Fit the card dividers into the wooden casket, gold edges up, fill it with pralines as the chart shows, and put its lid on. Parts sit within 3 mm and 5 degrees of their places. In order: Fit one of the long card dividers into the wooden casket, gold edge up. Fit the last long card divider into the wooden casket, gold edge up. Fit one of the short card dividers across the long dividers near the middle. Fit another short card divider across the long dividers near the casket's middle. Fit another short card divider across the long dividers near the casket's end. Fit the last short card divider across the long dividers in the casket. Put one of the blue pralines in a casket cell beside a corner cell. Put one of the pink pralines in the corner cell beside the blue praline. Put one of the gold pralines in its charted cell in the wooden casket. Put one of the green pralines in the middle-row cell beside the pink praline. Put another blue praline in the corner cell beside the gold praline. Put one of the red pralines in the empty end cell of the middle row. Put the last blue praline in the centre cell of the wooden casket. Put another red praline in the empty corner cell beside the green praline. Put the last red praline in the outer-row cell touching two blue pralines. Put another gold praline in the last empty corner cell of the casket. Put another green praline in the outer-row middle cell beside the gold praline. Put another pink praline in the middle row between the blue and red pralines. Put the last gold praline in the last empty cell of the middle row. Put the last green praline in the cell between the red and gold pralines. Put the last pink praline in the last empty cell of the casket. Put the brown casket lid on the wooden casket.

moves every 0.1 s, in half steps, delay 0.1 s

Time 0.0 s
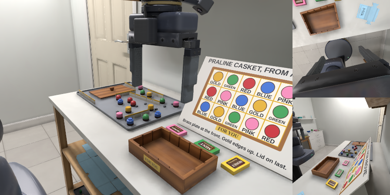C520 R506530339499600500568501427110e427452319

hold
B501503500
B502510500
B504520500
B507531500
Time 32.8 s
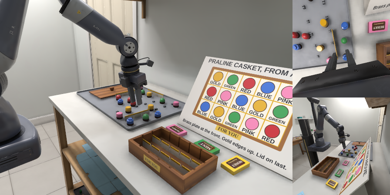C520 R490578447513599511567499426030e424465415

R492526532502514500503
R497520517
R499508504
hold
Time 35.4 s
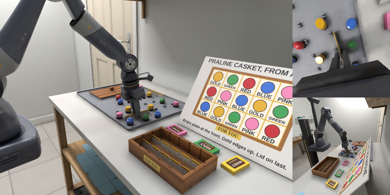C520 R491594454514598510560500420013e432473422

hold
R498498498500500502487
hold
R500500498500500500500
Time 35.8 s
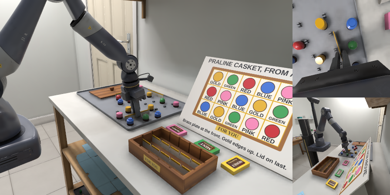C520 R491594454514599510560500420006e433473423

hold
hold
hold
R501468496
R504440487
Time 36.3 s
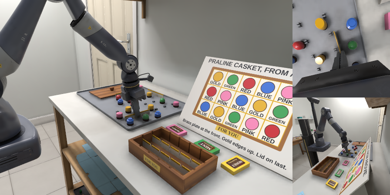C520 R491595454514598510560500420001e433473423

R516440456
R528458425
R535476408
R535486406
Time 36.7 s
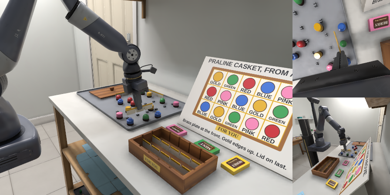C520 R494584445514598511560500420001e429468416

R536490403
R537490405500498500500
R537492405
R538492403
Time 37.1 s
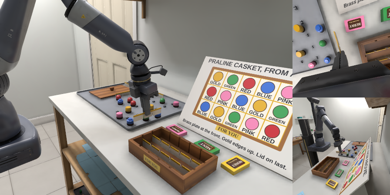C520 R502581425513598511561501421001e431468406

R536492403
R536490401
R536490403
R536490403498500500500
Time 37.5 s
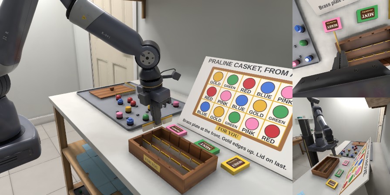C520 R511579404513598512561501421001e435470397

R536492403498498500500
R533494410
R525510432
R516526456
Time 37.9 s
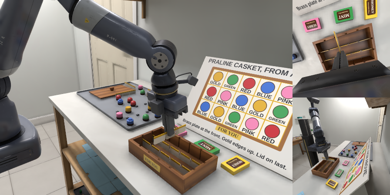C520 R519578383513599511562501421001e440475387

R506522480
R501506496
hold
hold
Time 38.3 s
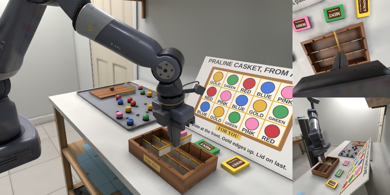C520 R521582377513599511562501421001e443478384

hold
hold
R498498502
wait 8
R498506498
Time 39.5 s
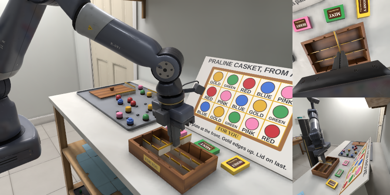C520 R521582377513599511562501421001e443478384

R498514498
R498514498
R498510500
R498508500
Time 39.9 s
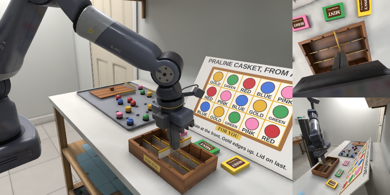C520 R521584377513599511562501421001e444479384

R498508500
hold
hold
hold
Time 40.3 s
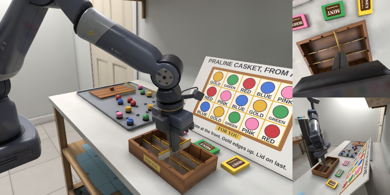C520 R521586377513599511562500422001e445480384

hold
R500502500
R500506500
R500508500
R500510498
R498510498
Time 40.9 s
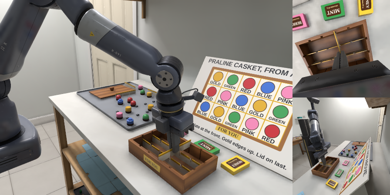C520 R521587377513599511562501421001e445480384

R498510500
R500510500
R500512500
R498510500
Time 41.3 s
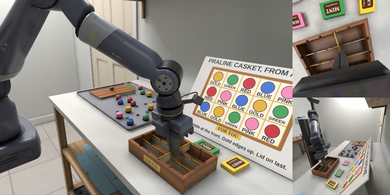C520 R521589377513599511562501422001e446481383

R498510498
R498510500
R500510500
R500510500
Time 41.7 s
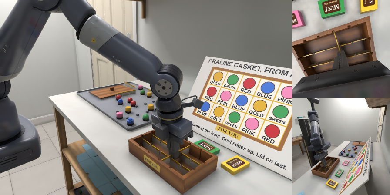C520 R521592377513599511562501421001e447482383

R498510500
hold
hold
R498504498500500500511
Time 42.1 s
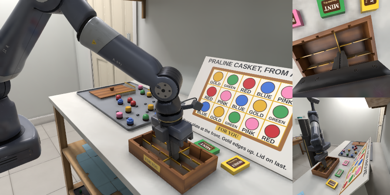C520 R521593377513598511562500422001e448483383

hold
R500502500
hold
hold
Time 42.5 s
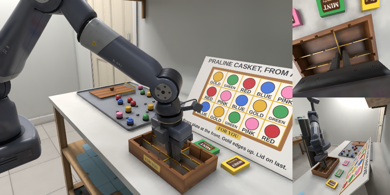C520 R521594377513598511562501422012e448483383

hold
R498498500
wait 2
R498464500
R495434507
R485432538
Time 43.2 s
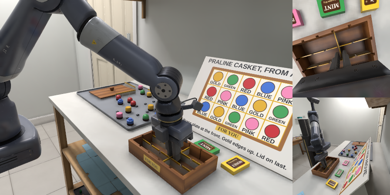C520 R521591377513598511562501422012e447482383

R475452570500500502503
R469470592
R464488599500500500503
R465498601
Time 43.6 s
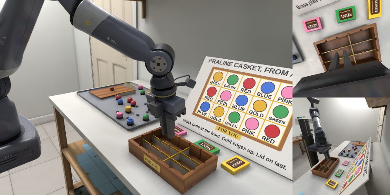C520 R516580390513599511562501422015e439474390

R465498601
R463496603
R463496601500502500503
R465498603
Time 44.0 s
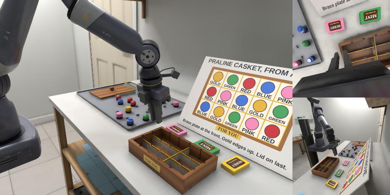C520 R508579412513599510562500421016e434470401

R465498603
R463498603
R465496601502500500503
R463496601
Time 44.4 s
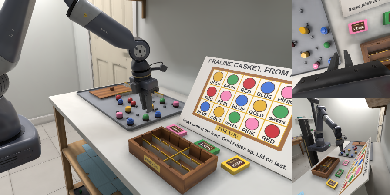C520 R501579434514599510561499421019e430468411

R463498601
R463498603
R465498601502500500503
R465496601
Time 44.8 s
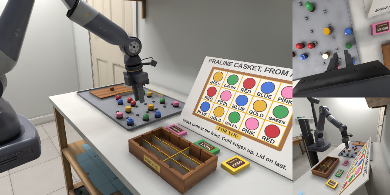C520 R493579457514599510561499421022e426468420

R465496601
R463496603
R464498599500500502503
R465496601
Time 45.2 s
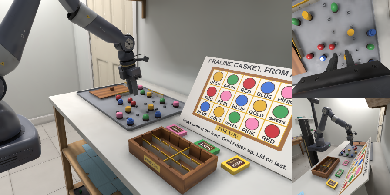C520 R485578479514598510561499421025e423470431

R464498599
R462498599502500500500
R463496601502500500503
R465496601
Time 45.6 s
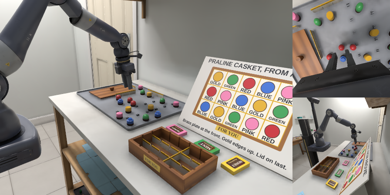C520 R477578501514599510561500420028e421475442

R467500594
R476514574
R487528549
R494522524
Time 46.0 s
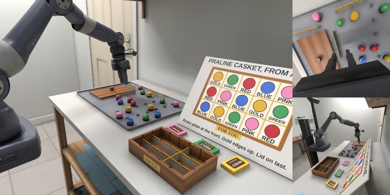C520 R471579521514599510561499421031e420483453

R497506505502500500500
R500496498
hold
hold
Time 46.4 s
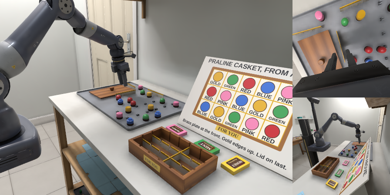C520 R470582525514598510561500420031e420486455

hold
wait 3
R502518500500502500482
R504538501500504500500
R506544501500506500500
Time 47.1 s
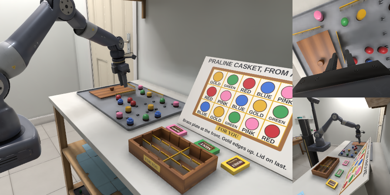C520 R470585525514599510560500420023e420487456

R504536501
R504532501
R504526501
R502516500
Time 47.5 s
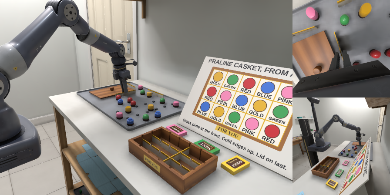C520 R471593526514599510558500419013e422492459

hold
hold
R500498498502500500487
hold
hold
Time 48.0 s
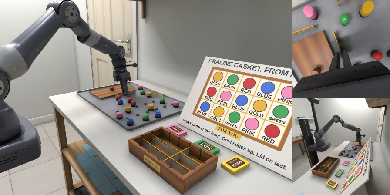C520 R472595526514598510558500419011e423493460

hold
hold
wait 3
R499496496
hold
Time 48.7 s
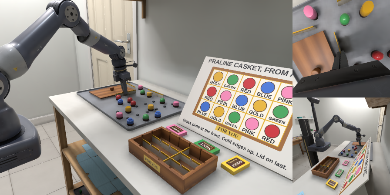C520 R472595526514598510558500419001e423493459

R501498496
hold
hold
R501466494
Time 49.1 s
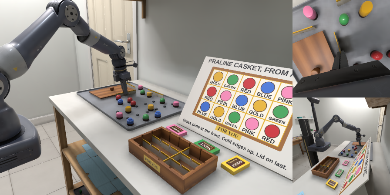C520 R472595525514598510558500419001e423492459

R503436483
R513436451
R525460418
R532480400
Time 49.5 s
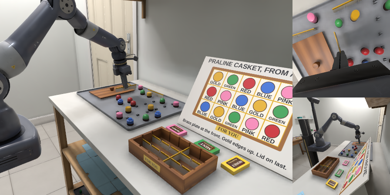C520 R474584518514598511558500419001e422486454

R531490396
R530494394498498500500
R532494394
R532494394
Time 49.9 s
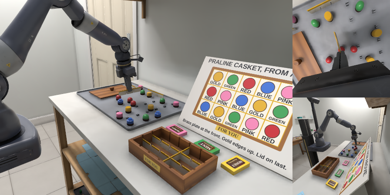C520 R481582496514598511559500419001e423477442

R531492396
R530492394
R531494396500498500500
R531494396
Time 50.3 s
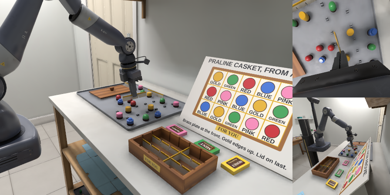C520 R488581473514598511559501419001e425471430

R530494394
R530494394
R531494396498498498500
R531494396
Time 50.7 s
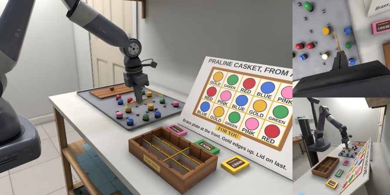C520 R495580450514598511560501420001e427468419

R531494396
R530494394
R531494396
R531494396500498500500
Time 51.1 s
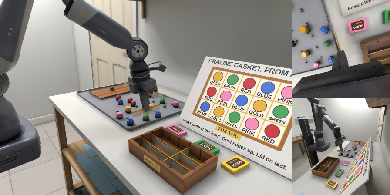C520 R501579428514598511560501420001e429467408

R531494396
R531494396
R531494396498500500500
R530494394
